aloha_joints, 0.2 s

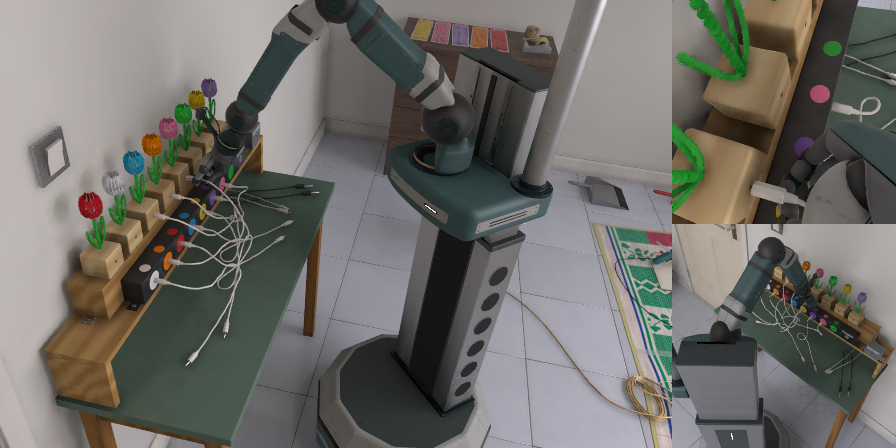R joints 40 43 108 4 115, 528 -356 236, 79 5 -62, -50 -52 -69, 0, tips 13 43 106, 19 49 108, 7 45 62. Torso joints 730. Base. Camera 877 855 1040, -44 -68 -59, -86 50 7
[0.693, 0.745, 1.882, 0.078, 2.011, 0.00, 0.013, 0.043, 0.106, 0.019, 0.049, 0.108, 0.007, 0.045, 0.062, 0.730, 0.000, 0.000, 0.000]

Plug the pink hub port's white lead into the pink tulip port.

[0.693, 0.740, 1.871, 0.089, 2.007, 0.00, 0.023, 0.068, 0.084, 0.027, 0.025, 0.083, 0.007, 0.045, 0.063, 0.731, 0.000, 0.000, 0.000]
